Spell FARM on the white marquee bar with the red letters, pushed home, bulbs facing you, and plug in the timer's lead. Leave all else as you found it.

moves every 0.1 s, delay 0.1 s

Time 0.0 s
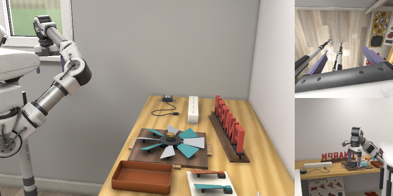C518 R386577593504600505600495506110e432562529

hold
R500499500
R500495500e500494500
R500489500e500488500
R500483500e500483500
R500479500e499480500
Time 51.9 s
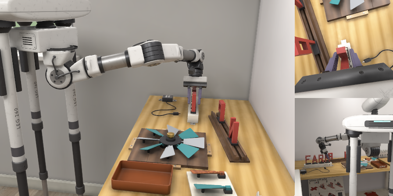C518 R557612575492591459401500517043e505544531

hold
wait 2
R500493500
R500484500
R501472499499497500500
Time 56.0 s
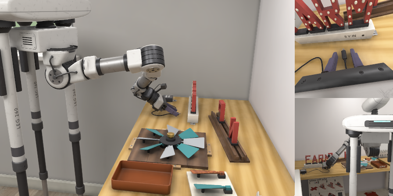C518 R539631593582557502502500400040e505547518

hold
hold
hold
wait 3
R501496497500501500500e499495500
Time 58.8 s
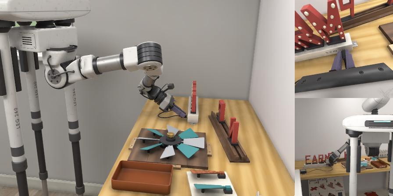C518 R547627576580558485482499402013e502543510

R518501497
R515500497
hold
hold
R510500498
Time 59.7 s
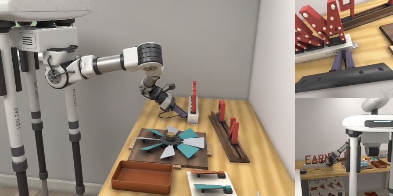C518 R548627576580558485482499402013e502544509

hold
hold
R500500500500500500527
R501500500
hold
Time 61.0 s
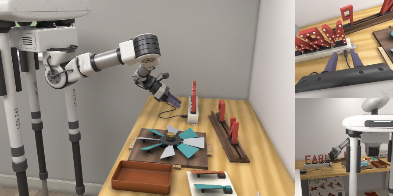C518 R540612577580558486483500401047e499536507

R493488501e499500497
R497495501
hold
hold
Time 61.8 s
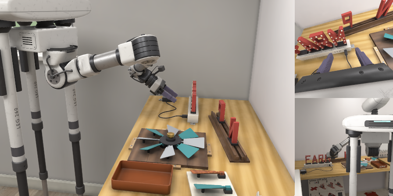C518 R536606578580558486483500402070e499536504

hold
hold
hold
hold
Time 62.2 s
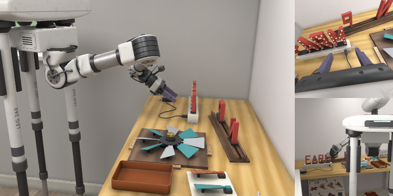C518 R536606578580558486483500402070e499536504

done
